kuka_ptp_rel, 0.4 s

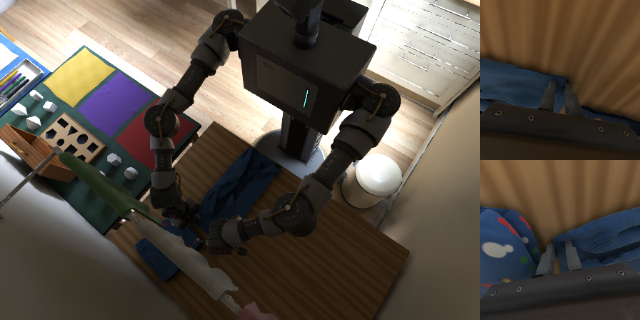R joints 81 4 -108 51 -63 14 51, 615 -72 796, -5 21 -98, -100 1 5, 21. L joints 83 2 -115 52 -57 19 56, 612 55 797, -5 -21 -98, 100 -1 -5, 18. Torso joints 737. Base. Camera 618 267 1949, -25 -28 -93, -60 79 -8

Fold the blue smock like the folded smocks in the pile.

R: PTP_REL {A1 0.05, A2 -0.07, A3 -0.10, A4 -0.25, A5 -0.18, A6 0.26, A7 -0.17}
R: GRIP(16.1)
L: PTP_REL {A1 0.01, A2 -0.08, A3 -0.07, A4 -0.26, A5 -0.08, A6 0.24, A7 -0.12}
L: GRIP(12.1)
